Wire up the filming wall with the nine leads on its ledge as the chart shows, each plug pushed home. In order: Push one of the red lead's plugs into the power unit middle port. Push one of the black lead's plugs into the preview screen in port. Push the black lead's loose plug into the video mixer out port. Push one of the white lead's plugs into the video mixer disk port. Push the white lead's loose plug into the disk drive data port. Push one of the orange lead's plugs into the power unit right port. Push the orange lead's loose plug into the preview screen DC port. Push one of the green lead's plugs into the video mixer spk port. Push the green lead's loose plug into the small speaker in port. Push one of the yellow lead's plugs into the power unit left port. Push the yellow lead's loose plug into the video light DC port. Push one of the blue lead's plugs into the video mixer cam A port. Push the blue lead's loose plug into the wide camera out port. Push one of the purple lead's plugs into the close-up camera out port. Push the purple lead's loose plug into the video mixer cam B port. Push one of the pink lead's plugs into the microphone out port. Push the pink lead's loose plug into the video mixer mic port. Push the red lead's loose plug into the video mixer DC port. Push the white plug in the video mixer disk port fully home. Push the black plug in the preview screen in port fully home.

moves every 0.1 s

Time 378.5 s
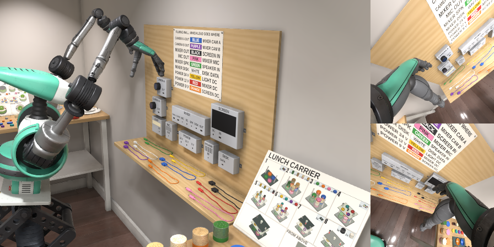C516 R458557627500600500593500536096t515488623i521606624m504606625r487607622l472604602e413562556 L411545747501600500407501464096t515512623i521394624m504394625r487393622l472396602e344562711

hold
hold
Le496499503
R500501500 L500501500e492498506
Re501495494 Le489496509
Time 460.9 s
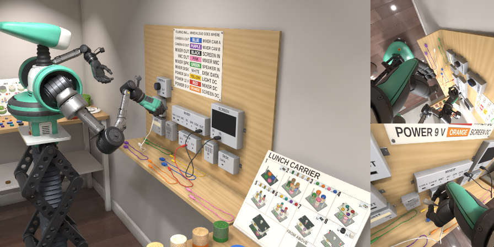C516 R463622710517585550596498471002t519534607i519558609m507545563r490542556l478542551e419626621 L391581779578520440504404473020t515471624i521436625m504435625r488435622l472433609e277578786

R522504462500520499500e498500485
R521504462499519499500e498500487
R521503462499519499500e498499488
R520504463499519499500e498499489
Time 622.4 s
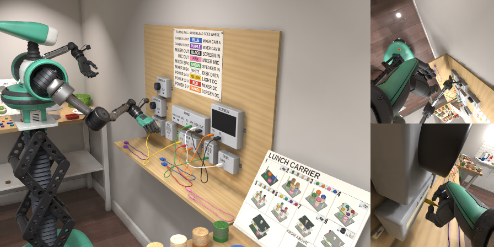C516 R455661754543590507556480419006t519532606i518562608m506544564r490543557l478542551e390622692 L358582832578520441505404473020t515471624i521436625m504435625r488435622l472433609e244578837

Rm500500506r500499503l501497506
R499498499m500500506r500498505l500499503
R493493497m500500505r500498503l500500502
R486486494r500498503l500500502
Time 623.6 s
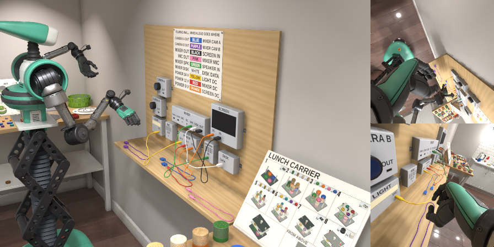C516 R430645739543590508556481420006t518532606i518562608m506543574r490540566l478539560e365640685 L358582832578520441505404473020t515471624i521436625m504435625r488435622l472433609e244578837

R481491484e474509499
R490496491
hold
hold
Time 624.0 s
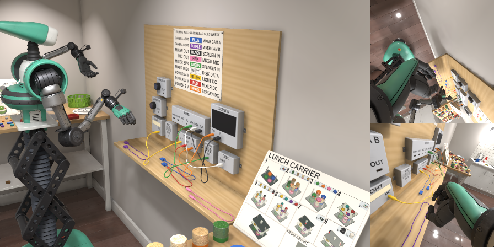C516 R426643736543590508556480420006t518532606i518562608m506543574r490540566l478539560e358643684 L358581832578520441505404473020t515471624i521436625m504435625r488435622l472433609e244578837

hold
B500494500
B500482500
B500470500
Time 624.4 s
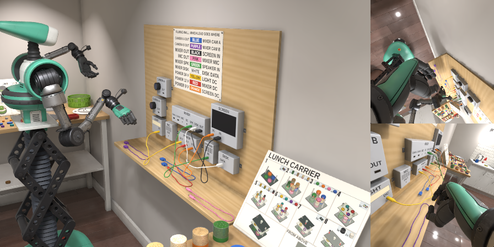C516 R428643733543590507556479420006t518532606i518562608m506543574r490540566l478539560e360643681 L359582830579519441504404474020t515471624i521436625m504435625r488435622l472433609e245578835

B500466500
B499471500
B499483500
hold
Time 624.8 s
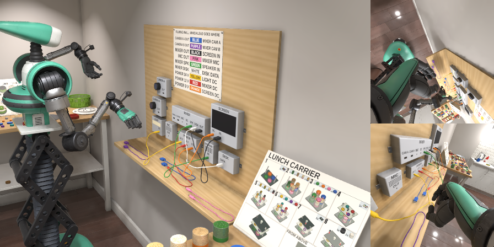C516 R435644721542590508556481419006t518532606i518562608m506543574r490540566l478539560e366643671 L367581817578521442505404473020t515471624i521436625m504435625r488435622l472433609e251578825

hold
hold
hold
hold
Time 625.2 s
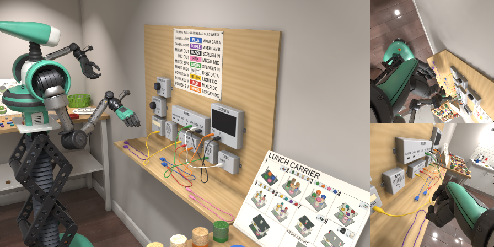C516 R433643724543590507556480420006t518532606i518562608m506543574r490540566l478539560e366643671 L365582821578520441505404474020t515471624i521436625m504435625r488435622l472433609e251578825

hold
R500499500
hold
hold
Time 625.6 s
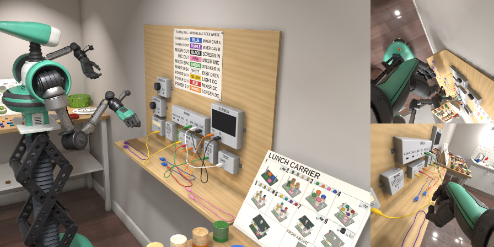C516 R434643723543590508556480420006t518532606i518562608m506543574r490540566l478539560e366643671 L365582820578520441505404473020t515471624i521436625m504435625r488435622l472433609e251578825

hold
R505504492501495500500t499496500i499503499
R510508484502489500500t499493500i499506499
R512510479502484500500i499506500
